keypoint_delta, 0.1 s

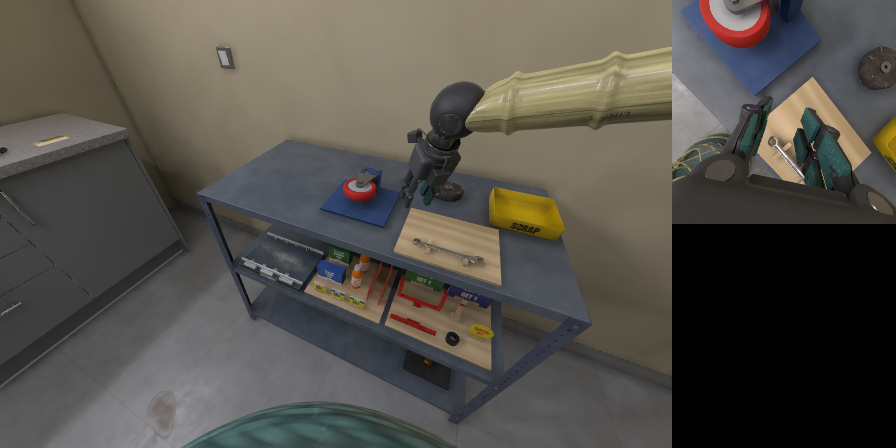R 200 332 510, -1 94 35, 99 -4 14, 40. Camera 467, 0 64 77, 100 0 0

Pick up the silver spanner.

R515505488503506482499500499
